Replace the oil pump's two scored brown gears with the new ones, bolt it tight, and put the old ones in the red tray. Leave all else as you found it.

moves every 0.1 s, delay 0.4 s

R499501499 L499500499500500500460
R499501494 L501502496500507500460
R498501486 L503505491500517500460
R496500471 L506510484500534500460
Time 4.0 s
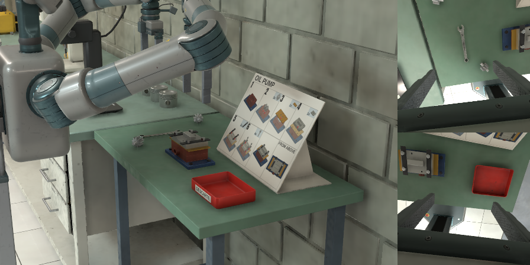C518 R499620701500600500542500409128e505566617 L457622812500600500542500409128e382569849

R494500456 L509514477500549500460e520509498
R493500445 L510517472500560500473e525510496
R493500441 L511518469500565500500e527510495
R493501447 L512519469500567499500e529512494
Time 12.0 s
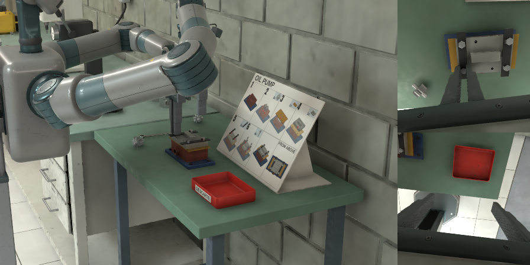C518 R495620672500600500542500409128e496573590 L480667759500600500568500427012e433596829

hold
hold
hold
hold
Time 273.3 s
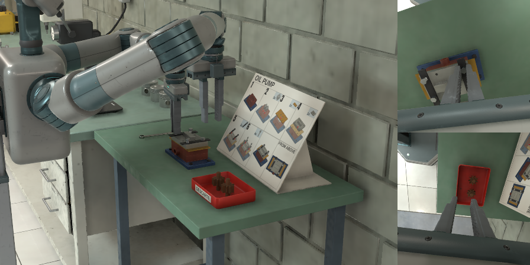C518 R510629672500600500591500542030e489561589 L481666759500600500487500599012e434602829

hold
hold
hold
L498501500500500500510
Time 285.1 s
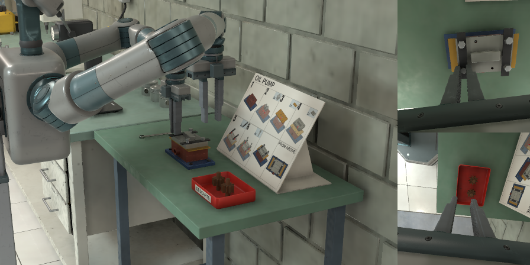C518 R509629672500600500591500542030e489561589 L480667759500600500522500403012e433594828

L499501500500570500500
L499501499500571500500
L499501499500571500500
L499501499500571500500e500505501
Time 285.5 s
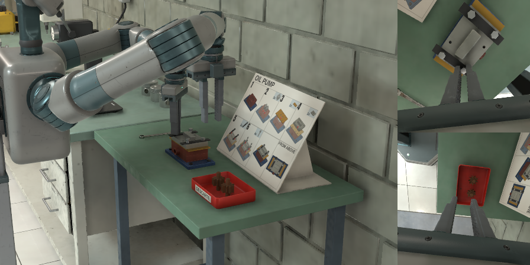C518 R509629672500600500591500542030e489561589 L480667759500600500452500412012e433597829

L499501499499571500500
L499501499499571500500
L499501499499570500500
L499501499500570500500e500505501
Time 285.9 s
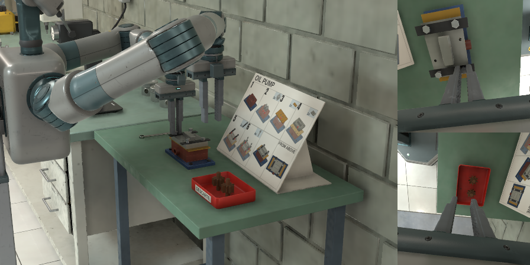C518 R509629672500600500591500542030e489561589 L480667759500600501403500476012e433599829

L499501499500570500500
L498501499500571500500
L498501499499571500500e500503500
L498501499499571500500
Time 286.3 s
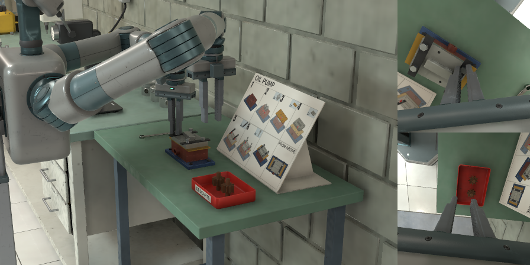C518 R509629672500600500591500542030e489561589 L480667759500600500423500564012e433601829

L498501499499571500500
L498501499499570500500
L498501499499554500500
L498500499500532500500
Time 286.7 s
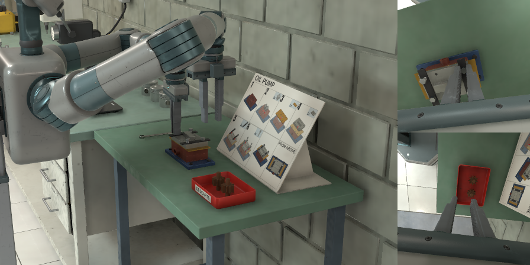C518 R510629672500600500591500542030e489561589 L481667759500600500485500599012e433602829

hold
hold
hold
L498500500499499500510
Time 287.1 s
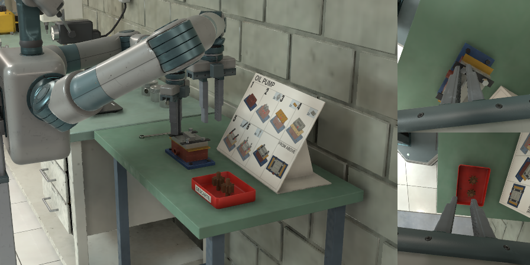C518 R510629672500600500591500542030e489561589 L481667759500600500551500586012e434604829

L498500500499499500509
hold
L499501500
L499501500500499500500
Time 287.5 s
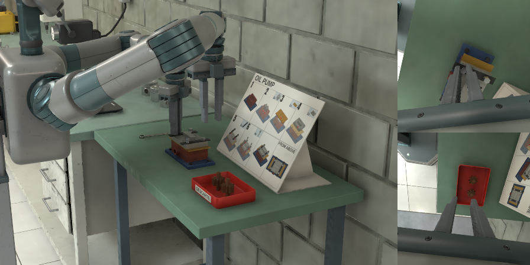C518 R510629672500600500591500542030e489561589 L480667759500600500552500585022e434604829

L499501500500483500500
L499500500500460500500e501494498
L499500500500440500500
L499500500500430500500
L499501500500428500500e501493498
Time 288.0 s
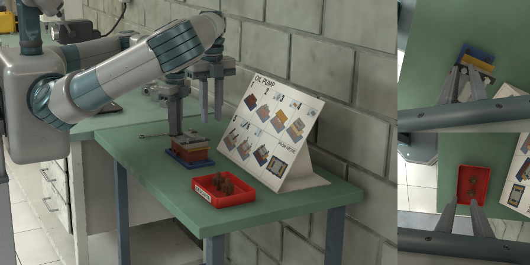C518 R509629672500600500591500542030e489561589 L480667759500600499549501587021e433604830

L499501501500427501500
L499501501500427500500
L499501500500427500500
L499500500500428500500e500493499
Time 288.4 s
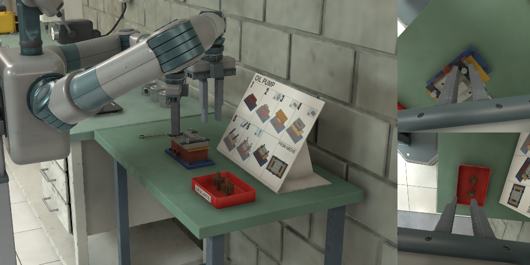C518 R509629672500600500591500542030e489561589 L480667758501600499487501599021e433603829

L499500500500428500500
L499500500500427500500
L499501500500427500500e500492499
L499501500500427501500
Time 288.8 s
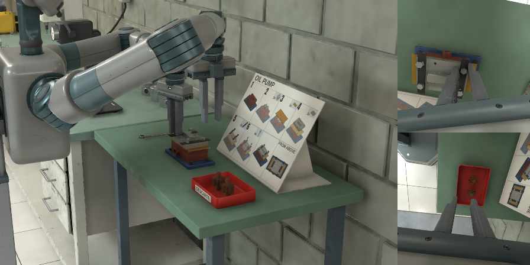C518 R509629672500600500591500542030e489561589 L480667759501600500416501555021e433601829

L499500500500428501500
L499500500500428500500
L499500500500427500500e500491498
L499501500500427500500
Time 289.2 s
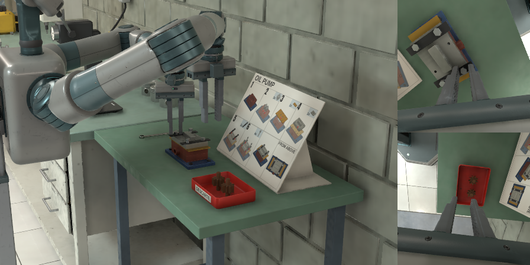C518 R509629672500600500591500542030e489561589 L480667759501600500407501463021e433598829

L498501500500427500500
L499501500500428500500
L499500500500428500500e500491498
L499500500500427500500
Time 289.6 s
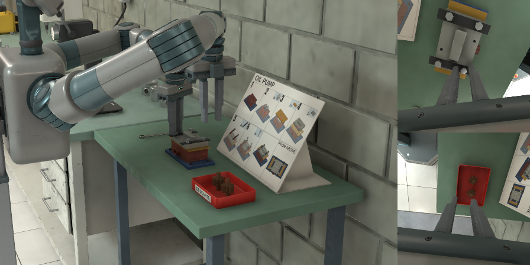C518 R509629672500600500591500542030e489561589 L480667759500600500457500410021e433596829

L498500500500427500500
L498500500500427500500
L499501500500432500500e499491499
L499501500500439500500
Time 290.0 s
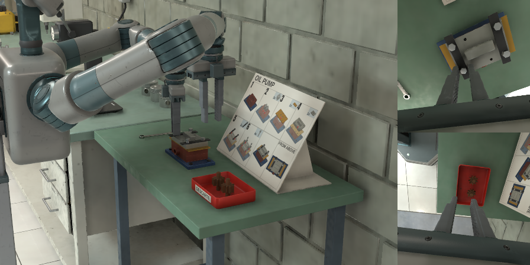C518 R509629672500600500591500542030e489561589 L480667759500600500540500408021e433593828

L499501500500456500500
L499500500500475500479
hold
hold
